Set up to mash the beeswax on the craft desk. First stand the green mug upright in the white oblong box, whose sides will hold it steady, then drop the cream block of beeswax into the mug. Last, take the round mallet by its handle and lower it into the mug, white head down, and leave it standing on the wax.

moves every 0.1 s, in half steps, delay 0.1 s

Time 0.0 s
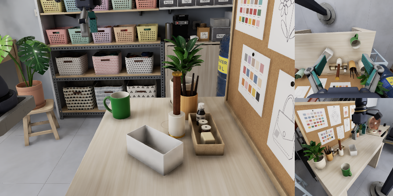C522 R448527459500600500505500600096e420443395

hold
R503510503
R508524509500502500500
R513546519500506500500
R519568527500508500500
R523582532500508500500
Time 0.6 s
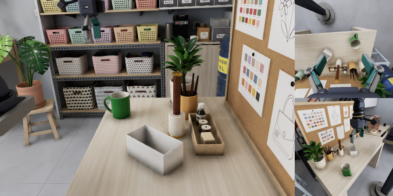C522 R451534461500600500508500600096e423445398

R527588536500508500500
R527590536501510498500
R526592537501510498500
R526592537501510498500
R527592536501510498500e544562553
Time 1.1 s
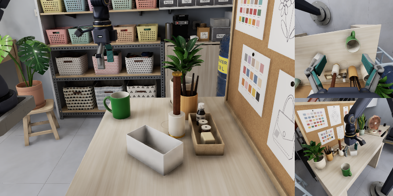C522 R458559471500600499517501599096e434456415

R526588535503510500500e545564546
R524582533503508500500e535564542
R519566527500506500500
R515546520500506500500
R508526512
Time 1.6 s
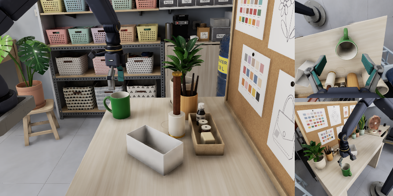C522 R464581480499600499524501597096e444473428

hold
hold
hold
hold
R503512500
R504526501
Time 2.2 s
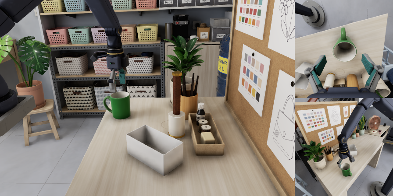C522 R465583481500600500525500597096e445476429

R503540503
R502546501501500498470
R500540500
R500528500
R500516500
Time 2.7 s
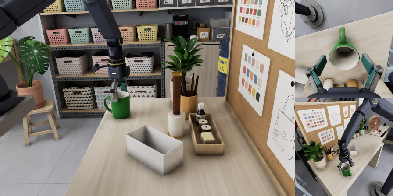C522 R465593481500600500525500597093e447482433

hold
hold
hold
hold
hold
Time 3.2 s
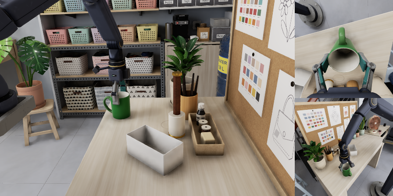C522 R465595481500600500525500597077e447483433

R500482500
R501460498499502502500
R506434490500510500500
R511418475500518500500
R523420451500522500500
R534434429500520500500
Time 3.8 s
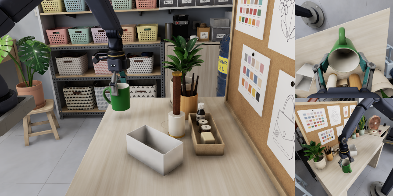C522 R466582478500600500532500595077e445474428

R540454416500518500500
R542468410499518502500
R544480404499516502500
R544490404498514499500
R544494404498516499500
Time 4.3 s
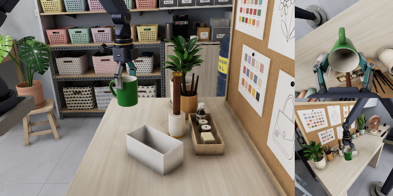C522 R477570455500600500548500588077e446461412

R544494404500516500500
R544498404500516500500e519490446
R544500404500516500500
R544502404498516499500
R543504405497516500500
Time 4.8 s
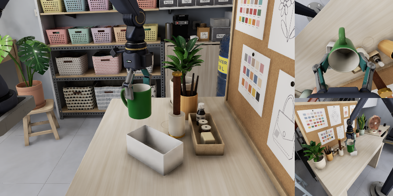C522 R489570429500600501561499579077e450457398

R542506410499514502500
R538508417500514500500
R529506438498512499500
R519504459498508499500
R510502479
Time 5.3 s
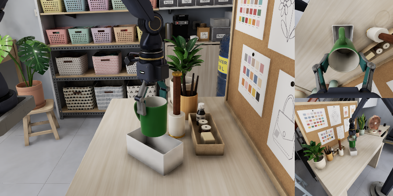C522 R499572406500600500571500570077e455458387

hold
hold
hold
hold
R502512501502500501500
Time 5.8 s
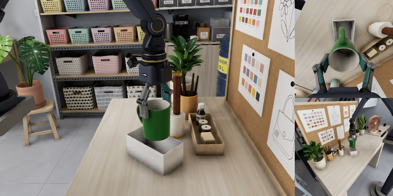C522 R501572403501600500572500569077e456458386

R502526501
R502538501
R502546501
R499548502
R500548500
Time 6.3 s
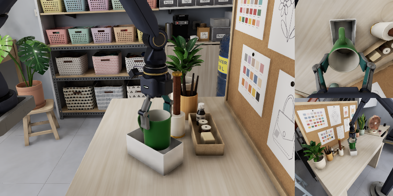C522 R501582403500600500572500569077e461463388

R500544500
R500540500
R500530500
R500522500502500501512
R500510500
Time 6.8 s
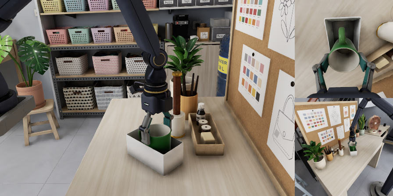C522 R501593403500600500572500569077e467471390

R500502500500500500500
hold
hold
hold
hold
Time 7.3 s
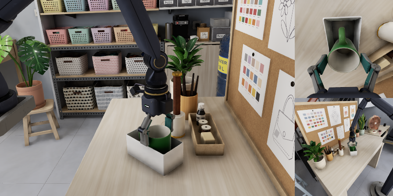C522 R501594403500600500572500569089e468472390

hold
R498482499
R500464500500502500494
R507454498500510500500
R518450494500518500486
R543462484500526500500
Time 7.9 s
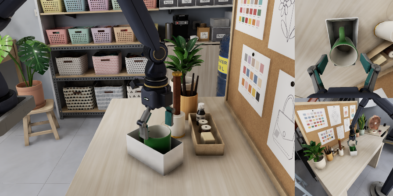C522 R501587403500600501574500567089e464467389

R566484474500530500482
R584504469500528500500
R591516469500528500486
R591524482500532500500e546564495
R588530504498536499483e545574509
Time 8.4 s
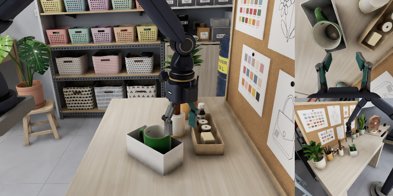C522 R520584397500600501589500546067e469473386

R576530537498538499500
R561528564498538499488
R544524579498532499500
R528520581501526498496
R515514563501518498500
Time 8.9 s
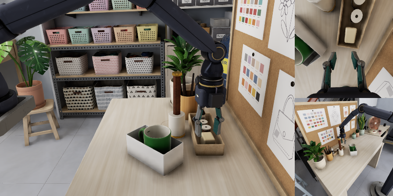C522 R538591408499600500599501514044e478493395

R506508542500512497500
R503504521
hold
hold
hold
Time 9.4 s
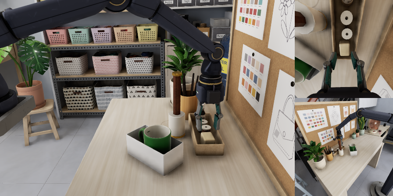C522 R541593418500600500600500504042e478499400

R503512500
R503526500
R500538500
R500540500500500500486
R500534500
R502524501
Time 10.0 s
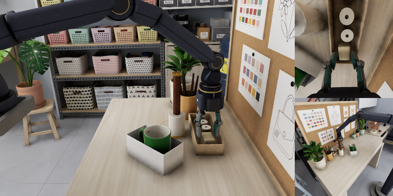C522 R541601418500600500600500504042e480505401

R500512500
R500502500
R500500500
hold
hold
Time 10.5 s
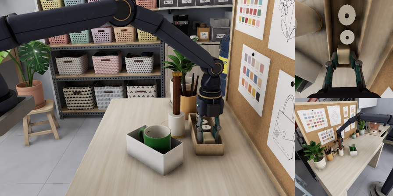C522 R541604418500600500600500504034e480507401

R500500500500500500493
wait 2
R500482500
R500458500
R497428497500500500504
R492410491
R478406474
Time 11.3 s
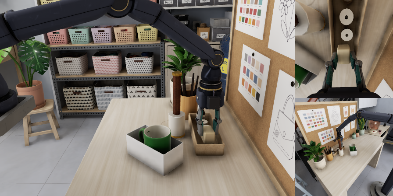C522 R541595417501600500600499504034e479500400

R462412455
R445428444
R430446441
R412470452
R399490470
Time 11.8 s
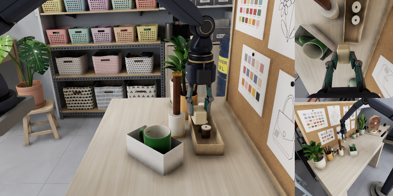C522 R529573406501600500600499504034e468474394

R397506489
R404516503
R427516506
R451512506
R476506503
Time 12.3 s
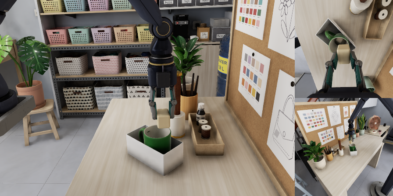C522 R504575403501600500600499504034e456460393

R493502502
hold
hold
R502512501e509506495
R500524503
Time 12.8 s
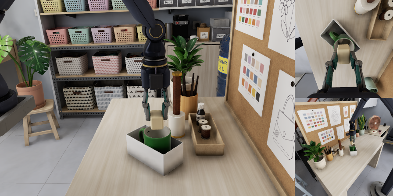C522 R501576403500600500600500504034e456460394

R499534502
R500538500
R500534500
R500526500500500497512
R500514500
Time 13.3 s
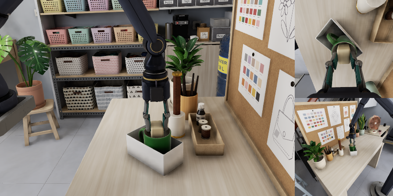C522 R501585403500600500600500504034e461465394

R500504500500500500500
hold
hold
hold
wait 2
R500482500
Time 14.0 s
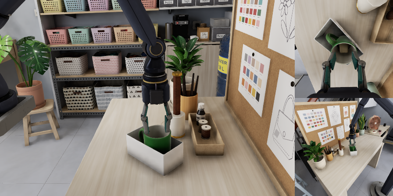C522 R501586403501600500600499504046e462466395

R502462501
R505440509
R512424520
R519416537
R524418549
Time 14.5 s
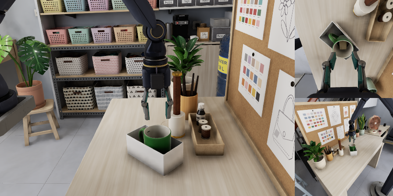C522 R502574405501600500600499504046e455459394

R529424559
R534430565
R538440573500500503500
R540450580
R540468580
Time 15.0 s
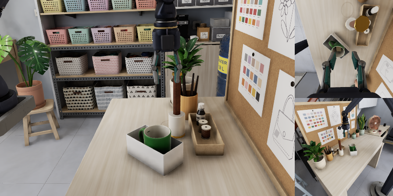C522 R510553422500600500600500504046e451458399

R538484576
R529498559
R519506537
R509506518
R503502505
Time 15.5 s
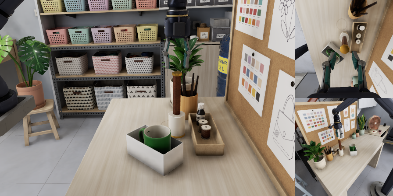C522 R519549439500600500600500504046e456467407

R502500501
hold
R500502500
R500514500
R499528502
R497546500
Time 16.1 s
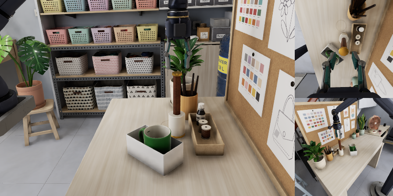C522 R519550440500600500600500504046e457468408

R500560500
R500566500
R500564500500500500468
R500550500
R498532499
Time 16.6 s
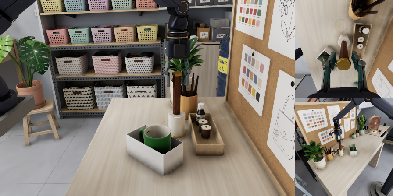C522 R519566440500600500600500504046e461474410

R498516499
hold
hold
hold
hold
